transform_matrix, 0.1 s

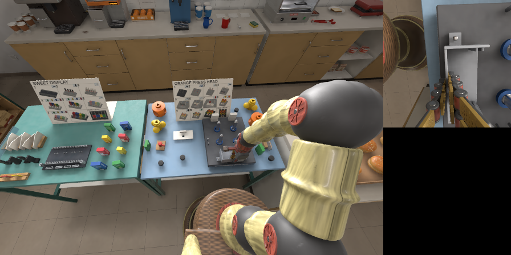R 369 -39 89, 2 -1 -100, 99 13 2, 3. Base. Camera 44 195 934, 54 3 -84, 6 -100 0
matrix: -0.126 0.992 0.020 0.369 0.992 0.126 -0.005 -0.039 -0.008 0.019 -1.000 0.089; gripper: 0.003
base: 0.000 0.000 0.000

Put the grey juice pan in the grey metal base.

matrix: -0.126 0.992 0.021 0.369 0.992 0.126 -0.006 -0.040 -0.009 0.020 -1.000 0.088; gripper: 0.017
